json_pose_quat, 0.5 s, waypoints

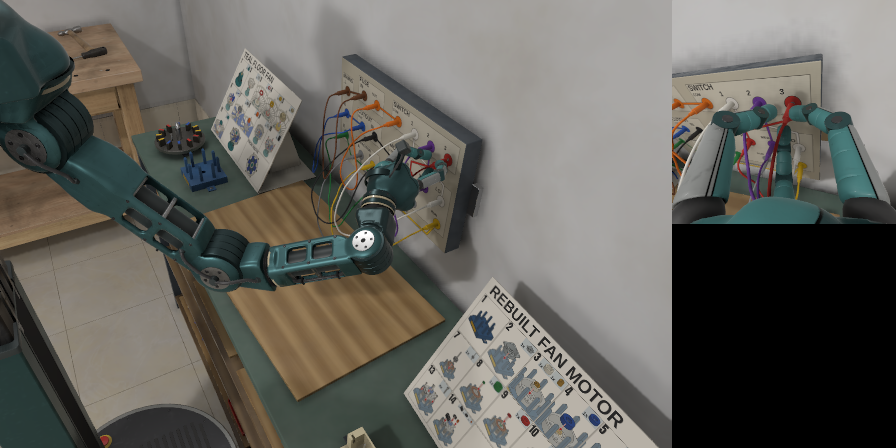R 693 -180 1218, 96 29 -4, 20 -74 -64, 18, tips 0 -18 152, 14 8 151, -16 9 152. Base. Camera 121 -834 1766, 38 67 -63, 88 -48 2
{"arm": {"position": [0.693, -0.180, 1.218], "rotation": [0.328, -0.707, 0.140, -0.611], "gripper": 0.018, "thumb": [0.000, -0.018, 0.152], "index": [0.014, 0.008, 0.151], "middle": [-0.016, 0.009, 0.152]}, "base": [0.000, 0.000, 0.000]}

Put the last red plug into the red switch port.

{"arm": {"position": [0.692, -0.180, 1.218], "rotation": [0.325, -0.704, 0.144, -0.614], "gripper": 0.017, "index": [0.015, 0.008, 0.152], "middle": [-0.015, 0.009, 0.153]}}
